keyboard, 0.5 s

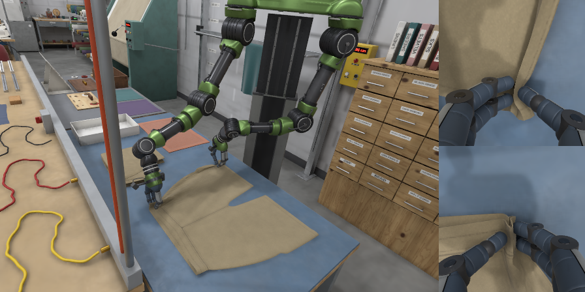R -202 718 801, 2 100 -2, -63 3 78, 7, tips 0 -14 146, 12 9 148, -12 11 148. L 59 719 1141, 4 100 -5, -72 6 69, 4, tips 0 15 145, 12 -6 146, -12 -5 146. Base. Camera 737, 4 47 88, 100 -8 0

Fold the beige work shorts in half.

R> x7 thumb 0 16 -6 index 0 -11 -6 middle 0 -11 -5 L> x4 thumb 0 -11 -7 index 0 9 -5 middle 0 8 -5
